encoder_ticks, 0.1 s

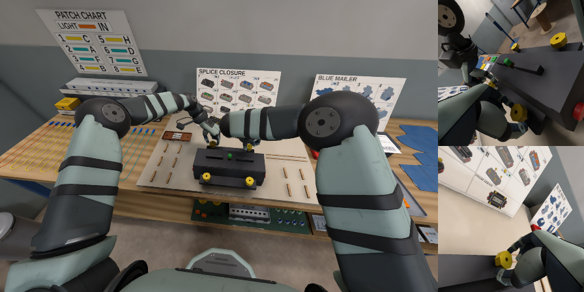R joints 128 -11 40 85 63 -14 38, 561 -79 102, 0 0 -100, 74 -67 0, 19, tips 12 18 104, 13 62 105, 5 37 62, -8 34 55. L joints 116 14 32 64 -5 -64 -95, 567 83 104, 1 0 -100, 26 97 0, 19, tips 13 -18 105, 12 -61 106, 5 -37 62, -9 -34 55. Torso joints 675. Base. Head 6 49. Camera 133 9 585, 65 7 -75, 10 -99 0
3505,1928,2498,3018,2768,1885,2479,19,12,18,104,13,62,105,5,37,62,-8,34,55,3367,2205,2406,2774,1988,1325,962,19,13,-18,105,12,-61,106,5,-37,62,-9,-34,55,675,0,0,2048,2115,2603

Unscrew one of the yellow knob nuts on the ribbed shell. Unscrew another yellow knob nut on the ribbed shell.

3506,1930,2498,3019,2764,1887,2474,13,13,21,104,13,59,105,5,37,62,-8,34,55,3369,2206,2407,2781,1990,1333,966,11,13,-23,105,12,-56,105,5,-37,62,-9,-34,55,675,0,0,2048,2115,2603
